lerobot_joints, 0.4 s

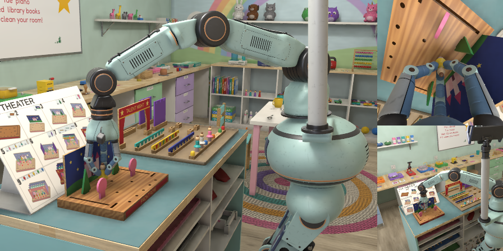R joints -44 64 53 -2 59 44, 474 477 73, -1 3 -100, 100 2 -1, 9, tips 0 -12 146, 13 8 146, -8 5 146. Torso joints 309. Base. Camera -120 1361 476, 35 -90 -25, -93 -36 2
{"j1.pos": -43.7, "j2.pos": 63.6, "j3.pos": 52.8, "j4.pos": -2.0, "j5.pos": 59.0, "j6.pos": 43.6, "grip.pos": 6, "thumb_x.pos": 0.0, "thumb_y.pos": -12.0, "thumb_z.pos": 146.0, "index_x.pos": 13.3, "index_y.pos": 7.5, "index_z.pos": 146.4, "middle_x.pos": -8.3, "middle_y.pos": 4.9, "middle_z.pos": 146.5, "t1.pos": 308.9, "forward.pos": 0.0, "left.pos": 0.0, "turn_left.pos": 0.0}

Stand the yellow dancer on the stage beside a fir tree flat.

{"j1.pos": -43.6, "j2.pos": 64.4, "j3.pos": 52.5, "j4.pos": -1.9, "j5.pos": 58.4, "j6.pos": 43.5, "grip.pos": 0, "thumb_x.pos": 1.0, "thumb_y.pos": -2.1, "thumb_z.pos": 140.5, "index_x.pos": 1.2, "index_y.pos": -2.4, "index_z.pos": 139.4, "middle_x.pos": 0.0, "middle_y.pos": -0.1, "middle_z.pos": 141.5, "t1.pos": 309.0, "forward.pos": -0.1, "left.pos": 0.0, "turn_left.pos": 0.0}
